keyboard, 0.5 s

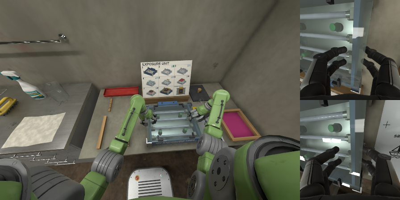R 329 679 369, -32 95 -4, 95 32 6, 49, tips 18 -34 147, 18 31 147, -18 31 147, -18 -32 146. L 5 679 344, 30 95 2, -95 30 -7, 40, tips 19 41 147, 18 -15 142, -18 -16 142, -18 39 147. Base. Camera 769, 0 78 63, 100 0 0

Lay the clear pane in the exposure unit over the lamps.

R> d6 w1 z11 thumb 0 -3 0 index 0 15 2 middle 0 14 3 ring 0 -14 1 L> a6 z14 thumb 0 11 0 index 0 -12 2 middle 0 -12 2 ring 0 12 0
